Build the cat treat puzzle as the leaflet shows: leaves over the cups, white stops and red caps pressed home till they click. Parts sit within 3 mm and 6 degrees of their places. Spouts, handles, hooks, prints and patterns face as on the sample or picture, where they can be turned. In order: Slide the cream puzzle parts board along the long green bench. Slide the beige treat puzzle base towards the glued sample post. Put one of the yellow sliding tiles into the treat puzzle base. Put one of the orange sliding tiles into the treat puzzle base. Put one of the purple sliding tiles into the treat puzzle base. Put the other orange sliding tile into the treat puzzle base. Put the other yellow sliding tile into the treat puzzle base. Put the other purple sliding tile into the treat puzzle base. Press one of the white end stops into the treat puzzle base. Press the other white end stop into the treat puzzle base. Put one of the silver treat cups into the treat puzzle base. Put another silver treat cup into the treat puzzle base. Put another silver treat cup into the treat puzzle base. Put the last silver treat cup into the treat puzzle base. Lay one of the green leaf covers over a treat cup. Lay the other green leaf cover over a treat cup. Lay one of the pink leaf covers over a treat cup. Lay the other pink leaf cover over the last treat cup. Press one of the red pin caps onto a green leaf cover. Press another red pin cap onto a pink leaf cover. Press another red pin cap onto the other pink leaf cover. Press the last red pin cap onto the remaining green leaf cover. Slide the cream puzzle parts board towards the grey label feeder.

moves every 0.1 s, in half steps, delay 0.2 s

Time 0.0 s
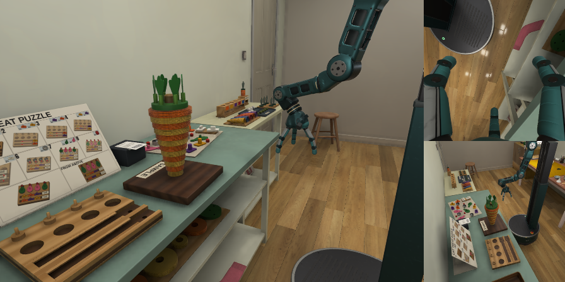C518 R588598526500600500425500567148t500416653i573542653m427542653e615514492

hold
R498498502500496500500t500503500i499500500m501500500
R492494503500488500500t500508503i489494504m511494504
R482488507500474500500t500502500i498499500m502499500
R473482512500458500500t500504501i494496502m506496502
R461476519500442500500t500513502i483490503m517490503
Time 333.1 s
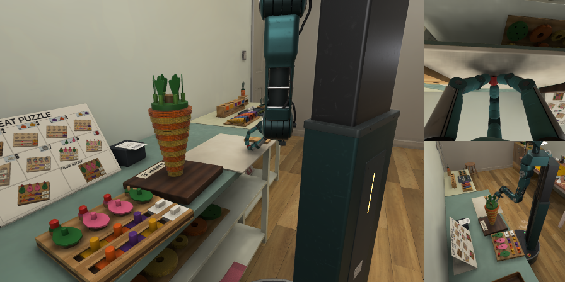C518 R541600543437572529431465437013t500482652i512507652m489506651e549552451

R500504500t500505498i492497497m502499499
R500508500t500504498i494497497m501499499
R500508500t500503499i495498498m501500500
Ri495498498
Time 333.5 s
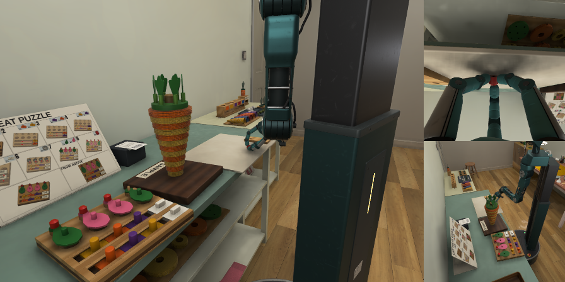C518 R541600543437572529431465437014t500482652i513507652m488507651e549552451

Ri494498498m501500500
Ri494498498
Rt500502499i496499498
R500504500t500501500i498499499
Rt500499500i501500500m499500500
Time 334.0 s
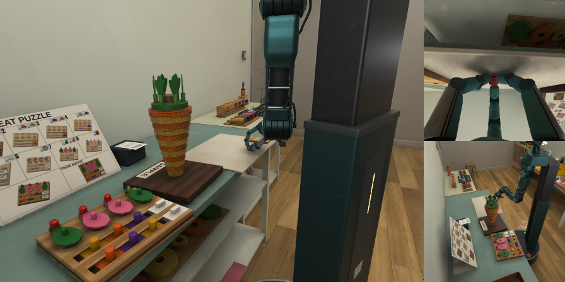C518 R541600543437572530431465437014t500483652i513507653m488507652e549552451

R500502500t500498500m499501500
Rt500497500i502501500m498501500
R500498500t500497500m497502500
R500494500t500493500i506504499m494504500
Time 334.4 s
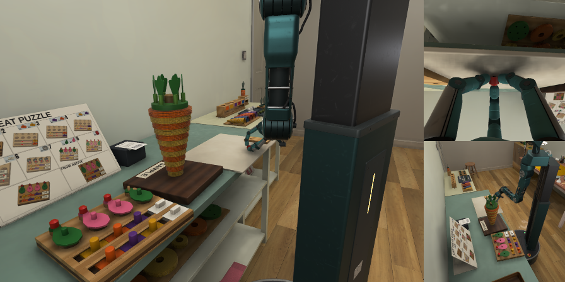C518 R541600543437572529431465437017t500482652i515508653m487508652e549552451

R506486498t500486501i511506500m489506501
R512476493t500484501i514508500m485508501
R519462491498500496500t500485500i515509500m484509500
R523454488495500488500t500492500m489506500
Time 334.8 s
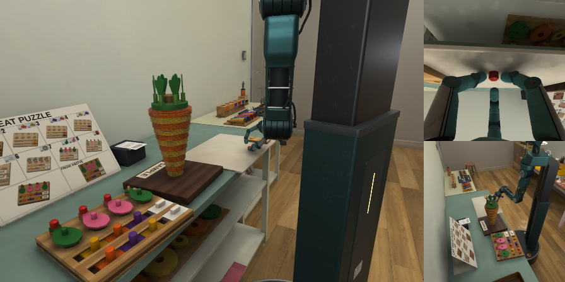C518 R542597542437572529431465437041t500468653i524514653m477513652e549552451

R512464495488498473500
R492482503479498457500
R477496512472500444500
R473500514470500436500
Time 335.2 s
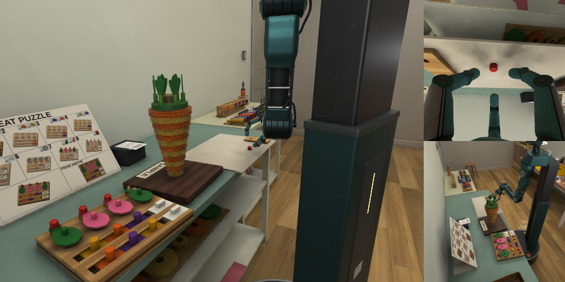C518 R545591541451584523426473439062t500460653i534520652m466519652e548551454

R475500514472500440500
R479500511477500449500
R486500507484500465500
R492500503491500479500
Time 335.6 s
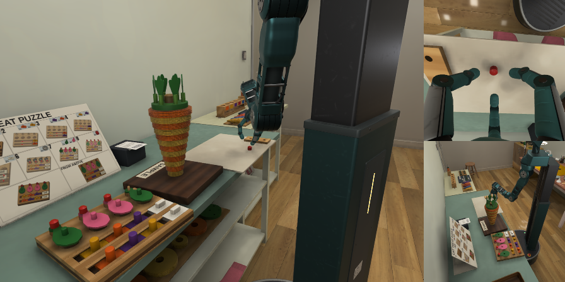C518 R541591543490599505418494442063t500460653i535520652m466520652e540547466

R498500500495500490500
hold
hold
hold
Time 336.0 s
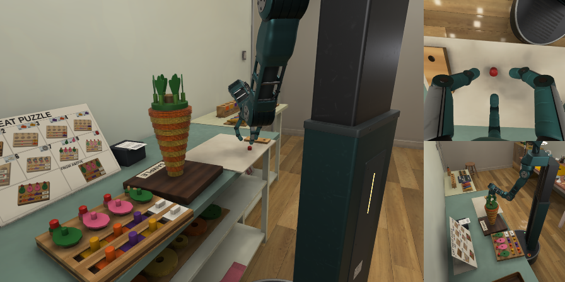C518 R540591543500600500418500443063t500460653i535520652m466520652e538546469

R502518500500498500500t500505500i496498500m504498500
R502536502500496500500
R502544502t500505500i496498500m504498500
R502540502t500505500i496498500m504498500
R502528500t500505500i496498500m504498500
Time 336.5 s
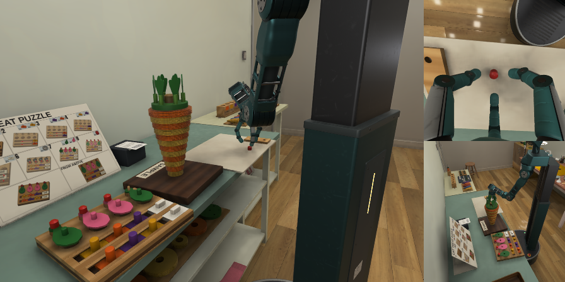C518 R541596544500600500419500441055t500465653i532518652m469518652e538546469

R500514500t500505500i496498500m504498500
Rt500505500i496498500m504498500
Rt500505500i496498500m504498500
Rt500505500i496498500m504498500
